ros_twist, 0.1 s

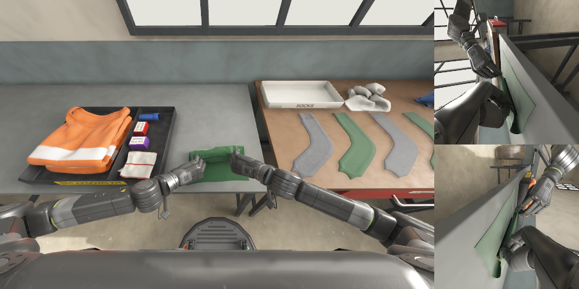R 388 -89 31, 82 0 -58, 0 100 0, 0, tips 18 52 119, 21 61 126, 4 51 124, -13 50 122, -28 52 109. L 363 90 32, 82 1 -57, -5 100 -7, 0, tips 13 -50 120, 22 -56 125, 3 -58 126, -12 -49 122, -28 -52 109. Base. Head 0 52. Camera 89 0 561, 58 0 -82, 0 -100 0

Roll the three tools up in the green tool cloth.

right_twist: {linear: {x: 0.012, y: -0.004, z: -0.017}, angular: {x: 0.00, y: 0.00, z: 0.00}}
right_gripper: {position: 0.000}
right_thumb: {thumb_x: 0.000, thumb_y: 0.000, thumb_z: 0.000}
right_index: {index_x: 0.000, index_y: 0.000, index_z: 0.000}
right_middle: {middle_x: 0.000, middle_y: 0.000, middle_z: 0.000}
right_ring: {ring_x: 0.000, ring_y: 0.000, ring_z: 0.000}
right_little: {little_x: 0.000, little_y: 0.000, little_z: 0.000}
left_twist: {linear: {x: 0.001, y: 0.002, z: -0.019}, angular: {x: 0.00, y: 0.00, z: 0.00}}
left_gripper: {position: 0.000}
left_thumb: {thumb_x: 0.000, thumb_y: 0.000, thumb_z: 0.000}
left_index: {index_x: 0.000, index_y: 0.000, index_z: 0.000}
left_middle: {middle_x: 0.000, middle_y: 0.000, middle_z: 0.000}
left_ring: {ring_x: 0.000, ring_y: 0.000, ring_z: 0.000}
left_little: {little_x: 0.000, little_y: 0.000, little_z: 0.000}
cmd_vel: {linear: {x: 0.000, y: 0.000}, angular: {z: 0.00}}
head: {pan: 0.00, tilt: 0.00}
